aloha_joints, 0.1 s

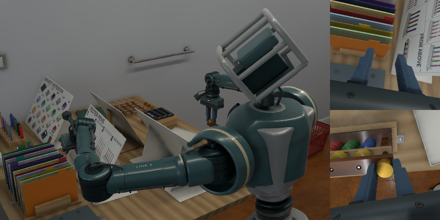R joints 82 51 -88 45 -90 84 92, 555 -501 178, 0 1 -100, 99 -14 -1, 25. L joints 81 51 -78 89 67 -52 -155, 651 243 290, 68 -23 -70, -31 -95 1, 35. Torso joints 490. Base. Camera -472 1038 994, 60 -70 -38, -76 -65 -1
[1.407, 0.882, -1.362, 1.548, 1.168, -0.903, -2.709, 0.32, 1.438, 0.882, -1.529, 0.791, -1.577, 1.473, 1.613, 0.22, 0.490, 0.000, 0.000, 0.000]

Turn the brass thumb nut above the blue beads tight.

[1.407, 0.882, -1.362, 1.549, 1.168, -0.903, -2.709, 0.32, 1.437, 0.884, -1.528, 0.793, -1.577, 1.472, 1.597, 0.00, 0.490, 0.000, 0.000, 0.000]
